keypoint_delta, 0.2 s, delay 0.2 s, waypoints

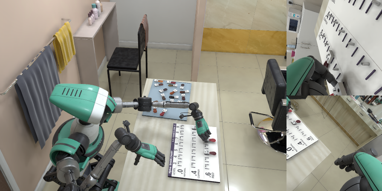R 5 1020 838, 1 100 1, 99 -1 10, 96, tips 15 -12 123, 21 106 124, 4 106 125, -13 107 122, -28 104 102. L 373 1317 1259, 52 85 -6, 12 0 99, 13, tips 15 -26 124, 15 -63 126, 7 -44 66, -10 -43 58, -21 -41 53. Base. Camera 2191, -1 61 79, 100 2 0

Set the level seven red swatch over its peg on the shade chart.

R500500501501500500501500499t500500500 L500508501499499487502499512t501493498i501507498m500500500r500501500l500500500 B501500500
